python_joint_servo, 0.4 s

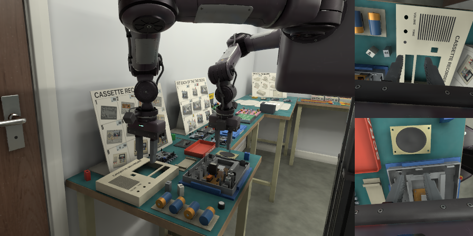R joints 84 26 -116 118 -72 -18 92, 316 -101 863, 0 -8 -100, -100 2 0, 35. L joints 89 42 -112 98 -68 -4 55, 467 200 887, 0 0 -100, 100 -1 0, 39. Torso joints 791. Base. Camera 63 758 1183, 46 -86 -24, -88 -48 3
right.servo_j([1.472, 0.454, -2.017, 2.057, -1.258, -0.307, 1.606])
right.gripper.move(0.035)
left.servo_j([1.556, 0.735, -1.951, 1.711, -1.183, -0.068, 0.953])
left.gripper.move(0.039)
torso.move(0.791)
base.move(0.000, 0.000, 0.000)

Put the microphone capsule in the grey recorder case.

right.servo_j([1.550, 0.735, -2.139, 2.129, -1.233, -0.347, 1.389])
left.servo_j([1.555, 0.735, -1.952, 1.710, -1.182, -0.069, 0.953])
